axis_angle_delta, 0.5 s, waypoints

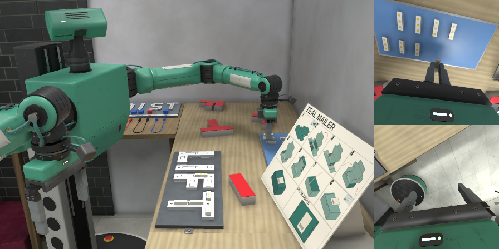R 405 -563 222, 0 0 -100, 0 -100 0, 110. L 674 315 70, 0 0 -100, 27 -96 0, 11. Base. Camera 862 -1034 606, -35 87 -34, 93 35 -4

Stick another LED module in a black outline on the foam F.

right position: 0.0 0.0 0.0; rotation: -0.44 -0.89 0.10 0.1
left position: -11.4 -16.8 1.1; rotation: -0.41 -0.07 0.91 0.6; gripper: 0.7
base: 0.0 0.0 0.0
